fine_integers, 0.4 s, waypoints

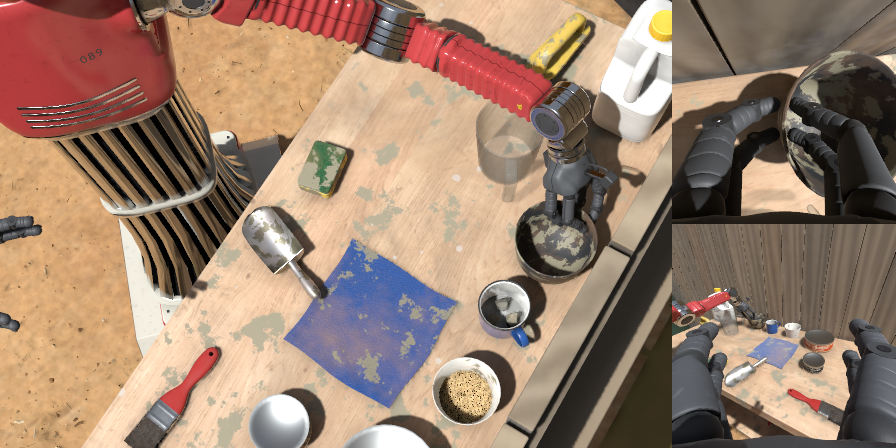R 430 -93 380, 32 94 -7, 95 -32 1, 126, tips 18 -74 147, 18 74 147, -18 74 147, -18 -74 147. L 452 780 64, 49 9 -87, 52 -83 21, 8, tips 18 12 146, 18 -12 145, -18 -12 145, -18 12 145. Camera 952 408 1645, -35 -2 -94, 21 97 -11
43014,-9282,38010,-15023,-10915,-14147,12610,1842,-7382,14668,1842,7362,14674,-1842,7362,14674,-1842,-7363,14674,45221,77965,6362,28396,8901,7894,786,1842,1220,14567,1842,-1165,14513,-1842,-1183,14515,-1842,1179,14514

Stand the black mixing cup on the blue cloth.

43009,-9283,38012,-15019,-10918,-14153,12610,1842,-7381,14669,1842,7362,14675,-1842,7362,14675,-1842,-7362,14675,45196,77911,6533,28395,8900,7895,1411,1842,1500,14678,1842,-1538,14622,-1842,-1457,14624,-1842,1452,14622
